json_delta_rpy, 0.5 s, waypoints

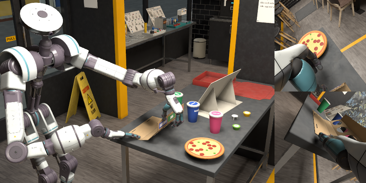R 580 84 782, 23 13 -97, 35 92 20, 36, tips 72 128 92, 38 178 119, 6 190 125. L 827 235 976, -33 0 -94, -94 2 33, 47, tips 21 -24 153, 30 -92 155, 6 -92 154. Base. Camera 1665 -1343 1878, -52 77 -37, 83 55 -2

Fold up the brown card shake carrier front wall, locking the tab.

{"right": {"position": {"x": 0.0, "y": -4.1, "z": -13.9}, "rotation": {"roll": -4.7, "pitch": 1.5, "yaw": -0.3}, "grip": 0.17, "thumb": {"thumb_x": 0.9, "thumb_y": 0.0, "thumb_z": 0.0}, "index": {"index_x": 1.1, "index_y": -18.0, "index_z": 16.0}, "middle": {"middle_x": 0.3, "middle_y": -3.5, "middle_z": 3.9}}, "left": {"position": {"x": -63.2, "y": 2.4, "z": 4.1}, "rotation": {"roll": 0.4, "pitch": 6.3, "yaw": -0.2}, "thumb": {"thumb_x": 0.2, "thumb_y": -0.1, "thumb_z": 0.5}, "index": {"index_x": 0.4, "index_y": -0.1, "index_z": 0.0}, "middle": {"middle_x": 0.0, "middle_y": -0.3, "middle_z": 0.3}}, "base": {"forward": 0.1, "left": 0.2, "turn_left": 0.0}}
